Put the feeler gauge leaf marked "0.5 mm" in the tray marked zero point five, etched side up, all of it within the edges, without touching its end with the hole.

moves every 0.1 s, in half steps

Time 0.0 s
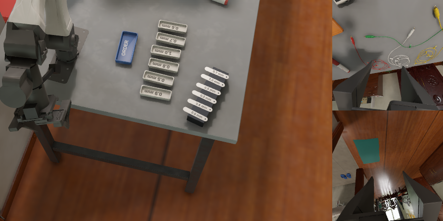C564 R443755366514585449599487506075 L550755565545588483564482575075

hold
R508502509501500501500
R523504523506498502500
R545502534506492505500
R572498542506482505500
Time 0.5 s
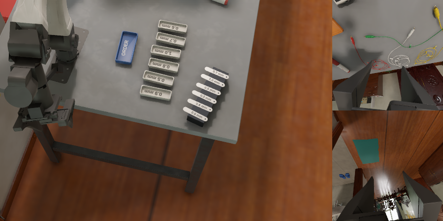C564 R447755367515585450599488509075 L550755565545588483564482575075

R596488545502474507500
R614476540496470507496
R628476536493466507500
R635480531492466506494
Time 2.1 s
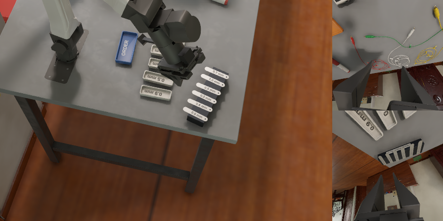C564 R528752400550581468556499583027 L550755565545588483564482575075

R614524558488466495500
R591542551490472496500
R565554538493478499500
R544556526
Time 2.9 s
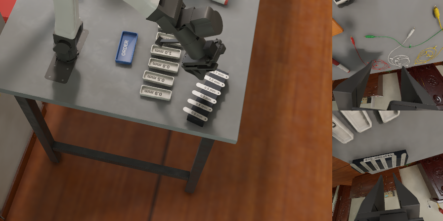C564 R541762410554580474541501591027 L550755565545588483564482575075

R500520500
hold
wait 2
R498526490497502503500
R496536480496504502500
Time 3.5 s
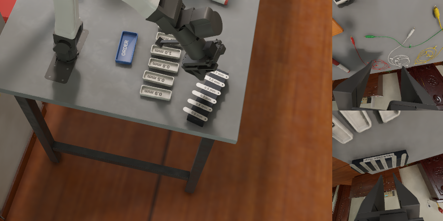C564 R541763410555579474541501591027 L550755565545588483564482575075

R494550476497504503500
R492560479
R492560482499504504500
R495556488
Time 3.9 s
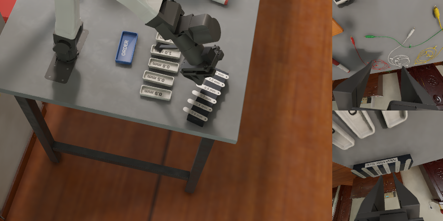C564 R540769408553580473543502590027 L550755565545588483564482575075

R498548493
R498540493499500501500
R498534493
R498528493
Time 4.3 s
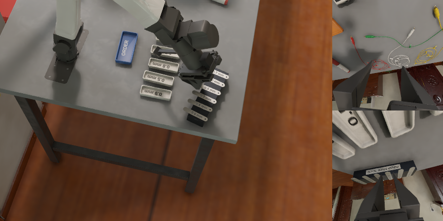C564 R540773408553581473543502590027 L550755565545588483564482575075

R497524495
hold
R494518495499502504500
hold
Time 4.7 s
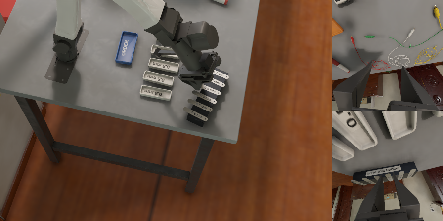C564 R540774408553580473543502590027 L550755565545588483564482575075

R497516495
hold
R497514495499500504483
R497510495499500501500
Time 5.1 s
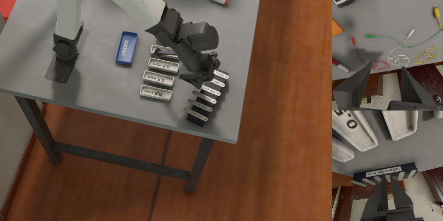C564 R540775408553581473543502590013 L550755565544588483564482575075

R498508496
R498506496499500501497
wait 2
R501482499499500499500
R501458501498500496500
R494436510498498496500
R477420520499494499500
R438422528502488504500
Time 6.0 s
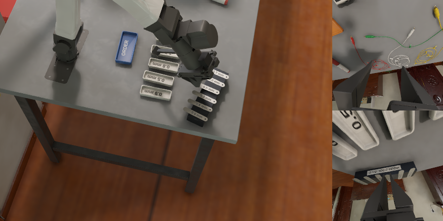C564 R538772409553581474542502591012 L550755565544588483564482575075

R396440536508484512500
R360468544510478519500
R335500551512476526500
R332524552510474528500
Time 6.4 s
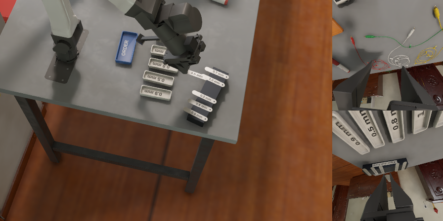C564 R526762413554581478536501593012 L550755565545588483564482575075

R353534546509476524500
R396534533505478512500
R437536520501480501500
R467548511500486500500
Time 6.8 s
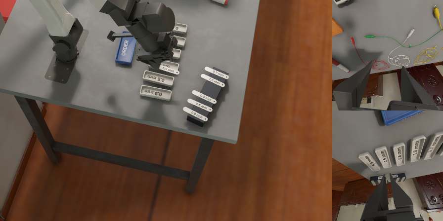C564 R508766419549586485528501596012 L550755565544588483564482575075

R483556504500492500500
R494550500501494499500
R501536499501496499500
R504524498
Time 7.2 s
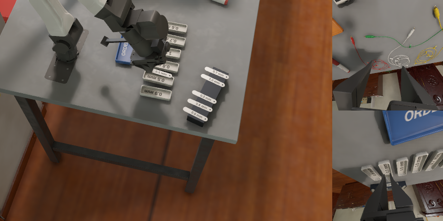C564 R504773420547587487525501597012 L550755565544588483564482575075

R504516498
R503512500
hold
hold
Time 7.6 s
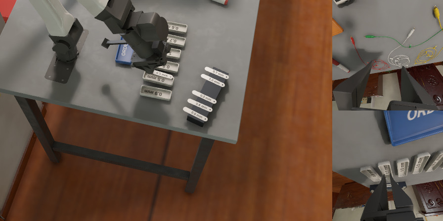C564 R505774419548586487524501597012 L550755565544588483564482575075

hold
R498512496500500500500
R498516493500502500500
R497520495
R497524495501502501500
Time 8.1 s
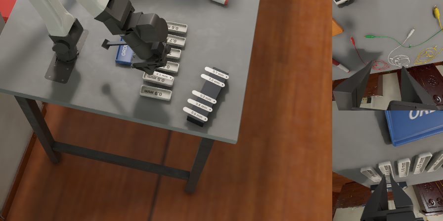C564 R505775419549586486525501597012 L550755565544588483564482575075

R497524497
hold
R499516499501500501500
hold
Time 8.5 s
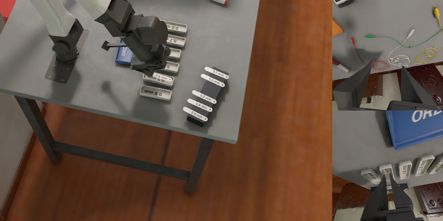C564 R505777419548587486526501597012 L550755565544588483564482575075

hold
R497510500
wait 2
R494512500501500501500
R493514502502500504500
R494518500501500501500
R499520499
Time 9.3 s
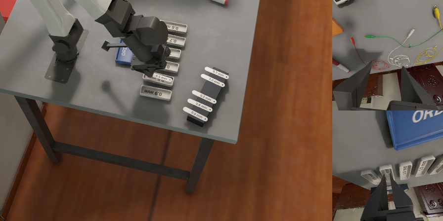C564 R504777419548587486526501597012 L550755565544588483564482575075

R499520499
R499518499
R499514499
R497512500
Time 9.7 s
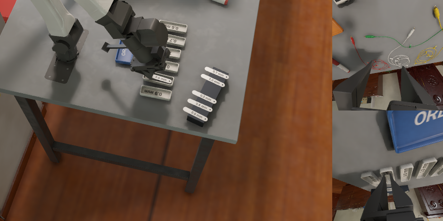C564 R504779419547587486526501597012 L550755565544588483564482575075

hold
hold
hold
hold
R500506500500500500503
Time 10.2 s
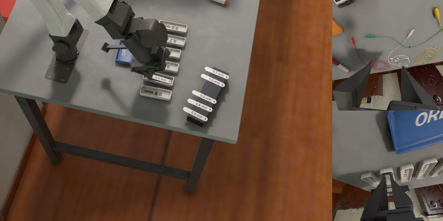C564 R504779419548587486526501597012 L550755565544588483564482575075

hold
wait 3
R501490499
R504476498500500497500
R504462498
